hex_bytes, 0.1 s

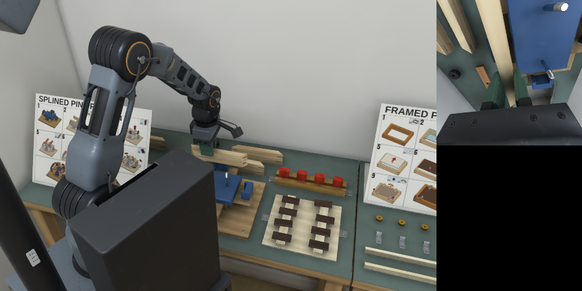R -61 731 926, 0 100 1, -31 1 -95, 17. Base. Camera 882, -3 61 79, 100 4 0

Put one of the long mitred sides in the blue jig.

811808808800800800FFF800800800
